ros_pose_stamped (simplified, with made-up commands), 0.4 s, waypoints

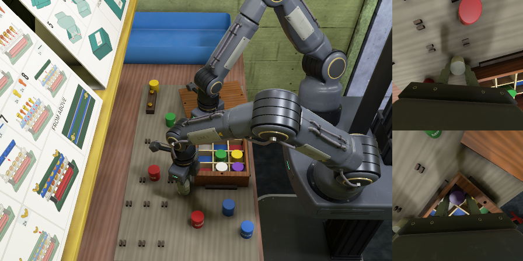R 438 -68 66, 0 0 -100, -70 -71 0, 41. L 505 142 59, -1 0 -100, -38 -93 0, 35. Base. Camera 453 840 1050, 2 -68 -73, -100 -2 0
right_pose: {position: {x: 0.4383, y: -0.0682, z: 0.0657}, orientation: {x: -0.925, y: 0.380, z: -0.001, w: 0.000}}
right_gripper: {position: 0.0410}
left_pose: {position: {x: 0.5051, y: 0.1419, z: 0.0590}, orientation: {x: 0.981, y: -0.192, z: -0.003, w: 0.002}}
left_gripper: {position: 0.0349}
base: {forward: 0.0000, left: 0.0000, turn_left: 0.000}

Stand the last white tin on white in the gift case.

right_pose: {position: {x: 0.4390, y: -0.0681, z: 0.0922}, orientation: {x: -0.925, y: 0.380, z: -0.001, w: 0.001}}
left_pose: {position: {x: 0.5061, y: 0.1411, z: 0.0662}, orientation: {x: 0.981, y: -0.192, z: -0.002, w: 0.002}}
left_gripper: {position: 0.0010}
base: {forward: 0.0000, left: -0.0001, turn_left: 0.000}
